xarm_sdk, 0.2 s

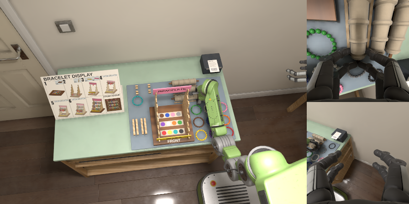R 579 -216 324, 69 33 -64, 44 -90 1, 78, tips 19 -47 147, 18 47 147, -18 47 146, -18 -47 147. L 616 243 37, 27 0 -96, 96 -1 27, 30, tips 19 23 145, 18 -23 146, -18 -8 140, -18 9 141. Base. Camera -45 622 1474, 41 -6 -91, -12 -99 1
right.set_servo_cartesian([579.2, -215.8, 324.2, 178.8, -50.2, 27.0])
right.set_gripper_position(529)
right.move_thumb(18.6, -47.3, 146.7)
right.move_index(18.4, 47.1, 146.9)
right.move_middle(-18.4, 47.1, 146.4)
right.move_ring(-18.4, -46.8, 146.5)
left.set_servo_cartesian([615.8, 242.8, 36.6, 164.2, -0.1, 89.3])
left.set_gripper_position(201)
left.move_thumb(18.9, 22.8, 145.4)
left.move_index(18.4, -23.0, 145.5)
left.move_middle(-18.4, -7.8, 140.5)
left.move_ring(-18.4, 8.6, 141.0)
base.move(0.0, 0.0, 0.0)

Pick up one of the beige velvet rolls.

right.set_servo_cartesian([579.4, -210.6, 322.2, 178.9, -50.2, 26.9])
right.set_gripper_position(531)
right.move_thumb(18.6, -47.0, 146.7)
right.move_index(18.4, 47.0, 146.9)
right.move_middle(-18.4, 47.9, 146.3)
right.move_ring(-18.4, -47.2, 146.5)
left.set_servo_cartesian([615.8, 241.8, 49.9, 164.2, 0.0, 89.3])
left.set_gripper_position(104)
left.move_thumb(18.2, -1.6, 135.0)
left.move_index(18.4, 11.5, 129.0)
left.move_middle(-18.4, 7.7, 132.4)
left.move_ring(-18.4, -7.4, 133.0)
base.move(0.0, -0.1, 0.0)
